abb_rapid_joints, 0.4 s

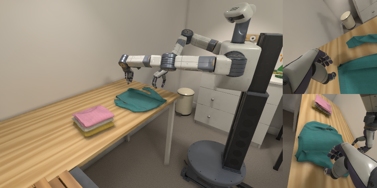R joints 107 14 -116 106 -118 45 -110, 502 81 869, 0 0 -100, 78 63 0, 36, tips 15 21 124, 21 72 125, 4 73 125, -13 73 121, -28 75 109. L joints 89 2 -116 13 154 -69 -87, 751 78 867, 14 -1 -99, -11 99 -3, 30, tips 15 -25 124, 21 -69 125, 4 -69 125, -12 -70 122, -28 -71 109. Torso joints 605. Base. Camera 207 1147 1315, 34 -84 -42, -92 -38 1
T_ROB_R: MoveAbsJ [106.8,13.5,-115.6,106.1,-117.5,45.5,-109.5], vmax, fine, tool0;
T_ROB_R: g_MoveTo 36.3;
T_ROB_R: Set_thumb [15.1,21.2,124.0];
T_ROB_R: Set_index [20.8,72.4,125.2];
T_ROB_R: Set_middle [4.0,72.6,125.1];
T_ROB_R: Set_ring [-13.0,73.0,121.4];
T_ROB_R: Set_little [-27.8,74.9,108.9];
T_ROB_L: MoveAbsJ [88.7,2.1,-116.3,12.6,153.5,-68.9,-86.6], vmax, fine, tool0;
T_ROB_L: g_MoveTo 29.5;
T_ROB_L: Set_thumb [15.0,-24.6,124.3];
T_ROB_L: Set_index [21.0,-69.4,125.4];
T_ROB_L: Set_middle [4.0,-68.9,125.0];
T_ROB_L: Set_ring [-12.5,-70.0,121.5];
T_ROB_L: Set_little [-27.6,-71.5,108.9];
Set_torso [605.1];
Set_base [0.0,0.0,0.0];

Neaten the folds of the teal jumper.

T_ROB_R: MoveAbsJ [106.8,14.1,-116.0,105.6,-117.4,44.4,-111.4], vmax, fine, tool0;
T_ROB_R: g_MoveTo 36.6;
T_ROB_R: Set_thumb [15.2,21.0,124.0];
T_ROB_R: Set_index [20.8,72.6,125.2];
T_ROB_R: Set_middle [4.1,72.8,125.0];
T_ROB_R: Set_little [-27.8,75.1,108.9];
T_ROB_L: MoveAbsJ [88.4,1.1,-116.3,10.4,153.1,-70.4,-86.6], vmax, fine, tool0;
T_ROB_L: g_MoveTo 29.7;
T_ROB_L: Set_thumb [15.2,-24.7,124.3];
T_ROB_L: Set_middle [4.0,-68.9,124.9];
T_ROB_L: Set_ring [-12.4,-70.1,121.5];
T_ROB_L: Set_little [-27.5,-71.6,108.9];
